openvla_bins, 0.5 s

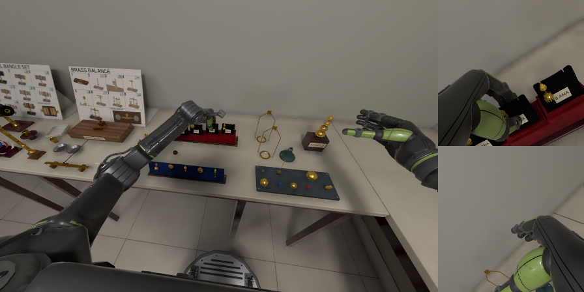R 367 -63 389, -62 -42 66, 77 -47 43, 96, tips 15 -12 123, 21 106 124, 4 106 125, -13 107 122, -28 104 102. L -34 -94 720, 16 55 82, -14 83 -54, 7, tips 15 -35 124, 24 -57 125, 6 -57 125, -10 -42 56, -22 -42 51. Base. Camera 552, 0 -68 -73

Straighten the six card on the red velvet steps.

128 128 128 128 128 128 255 128 128 128 128 128 128 128 128 128 128 128 128 128 128 128 128 130 131 134 129 126 0 128 128 128 128 128 128 128 128 128 128 128 128 128 128 128 128 128 128
